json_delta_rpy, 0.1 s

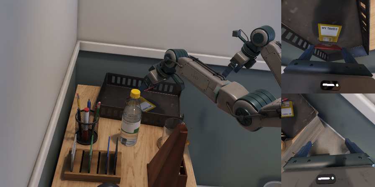R 625 -242 184, 36 0 -93, 0 -100 0, 110. L 833 22 99, 50 0 -86, 0 100 0, 89. Camera 169 901 767, 52 -66 -54, -72 -68 14

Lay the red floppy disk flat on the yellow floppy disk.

{"left": {"position": {"x": -2.9, "y": -0.2, "z": -6.2}, "grip": 0.77}}
